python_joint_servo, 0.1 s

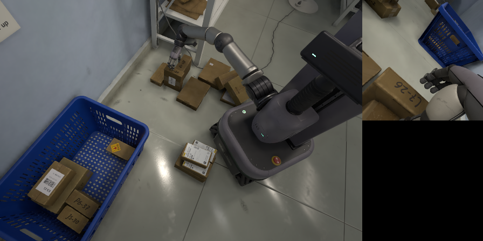R joints 154 74 -46 42 18 -81 -115, 268 -617 207, -1 8 -100, 82 57 3, 66, tips 13 0 104, 17 78 105, 4 78 105, -10 79 102. Torso joints 70. Base. Camera 667 132 1104, -26 -37 -89, -91 41 10
arm.servo_j([2.684, 1.296, -0.799, 0.735, 0.320, -1.419, -2.012])
arm.gripper.move(0.066)
arm.move_thumb(0.013, 0.000, 0.104)
arm.move_index(0.017, 0.078, 0.105)
arm.move_middle(0.004, 0.078, 0.105)
arm.move_ring(-0.010, 0.079, 0.102)
torso.move(0.070)
base.move(0.000, 0.000, 0.000)

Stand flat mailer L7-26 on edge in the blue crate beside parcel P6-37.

arm.servo_j([2.724, 1.162, -0.931, 0.937, 0.430, -1.328, -2.139])
arm.gripper.move(0.065)
arm.move_index(0.017, 0.079, 0.105)
arm.move_middle(0.004, 0.079, 0.105)
